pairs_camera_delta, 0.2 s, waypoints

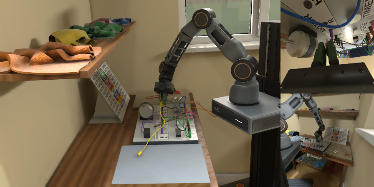R 119 45 1651, -15 96 -22, 91 5 -40, 10. Base. Camera 676, -6 -95 -31

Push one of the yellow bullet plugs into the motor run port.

position x=+1 y=+25 z=+7 rotation rx=-0.3 ry=+0.3 rz=+0.4 grip=-10 | base forward=+0 left=+0 turn_left=+0.0
